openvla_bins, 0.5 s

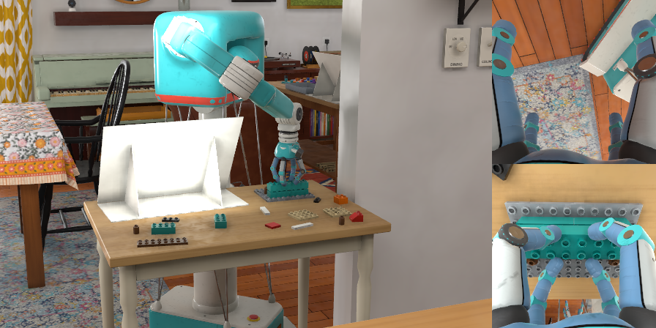R 131 52 2140, 0 97 23, -90 -10 42, 39, tips 0 -26 121, 27 0 122, 0 27 122, -26 0 122. L -96 209 2861, 6 98 17, 80 6 -59, 126, tips 0 73 123, 73 0 123, 0 -73 123, -73 0 123. Base. Camera 1339, 0 -97 -23

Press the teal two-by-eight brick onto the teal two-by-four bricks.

128 131 129 132 132 112 49 128 128 128 128 128 128 128 128 128 128 128 128 128 128 128 128 128 128 255 128 128 128 128 128 128 128 128 128 128 128 128 128 128 128
